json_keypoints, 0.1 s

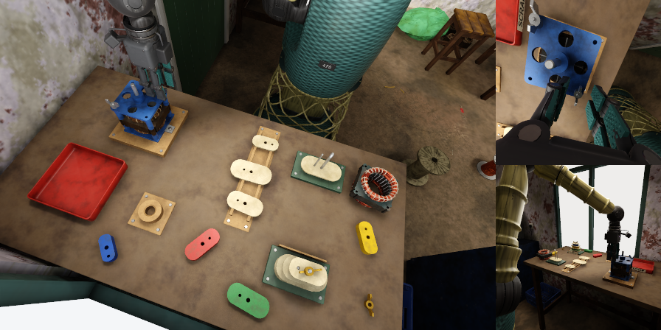R 598 -416 148, 0 0 -100, -100 -2 0, 40. Camera 979 -91 642, -44 -7 -89, -32 94 9
{"arm": {"points": [598.1, -415.7, 268.3, 628.5, -415.3, 148.4, 568.5, -416.4, 148.2]}}

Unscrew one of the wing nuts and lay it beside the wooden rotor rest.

{"arm": {"points": [597.5, -415.1, 260.0, 627.9, -414.9, 140.1, 568.0, -415.9, 139.9]}}
